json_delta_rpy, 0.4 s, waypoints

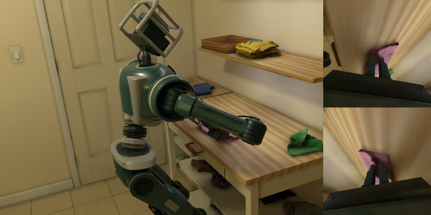R 381 -32 818, 63 40 -67, -70 -8 -71, 11. L 341 198 819, 63 -32 -71, 76 7 65, 11. Base. Camera -376 -1358 1524, 30 89 -33, 93 -35 -9

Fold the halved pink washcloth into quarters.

{"right": {"position": {"x": -3.3, "y": -3.1, "z": 0.0}, "rotation": {"roll": 0.5, "pitch": 0.1, "yaw": 0.0}, "grip": 0.16}, "left": {"position": {"x": -1.2, "y": 2.6, "z": 0.0}, "grip": 0.16}, "base": {"forward": -0.1, "left": -0.2, "turn_left": 0.0}}
